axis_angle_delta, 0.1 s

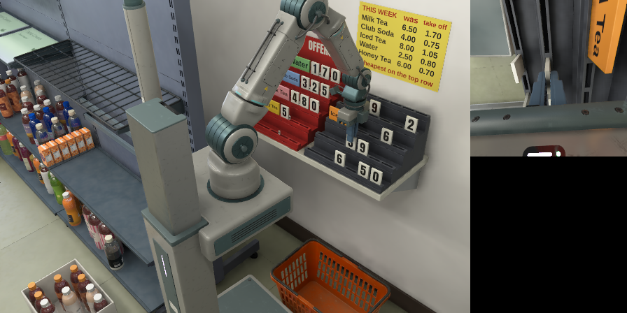R 523 -32 108, 0 0 -100, 100 8 0, 5. Base. Camera -551 -884 1016, 46 67 -58, 79 -61 -7

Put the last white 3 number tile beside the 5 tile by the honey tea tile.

position: 0.0 0.0 0.7; gripper: 0.0
base: 0.0 0.0 0.0
